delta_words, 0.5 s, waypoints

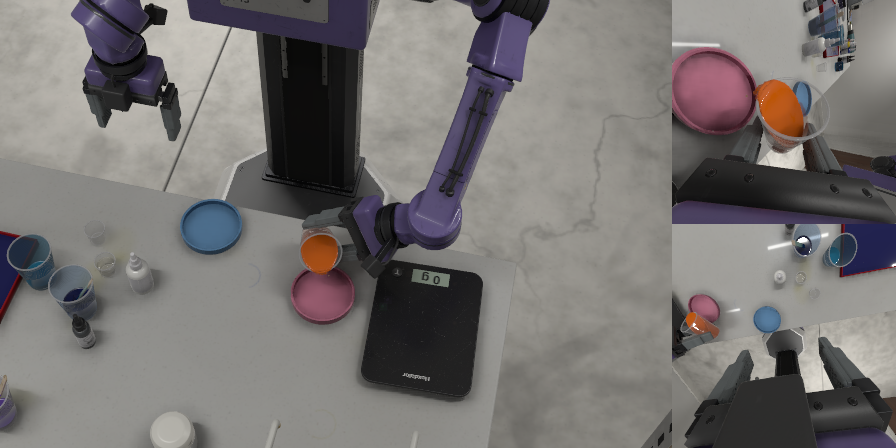R -275 1059 856, 0 100 0, -97 0 23, 94. L -19 1285 802, -82 55 18, -40 -76 50, 53. Camera 1359, 0 84 54, 100 -1 0

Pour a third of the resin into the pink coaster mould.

R right 0 L right 1 up 2 tipaway 7 tipleft 1 close 2
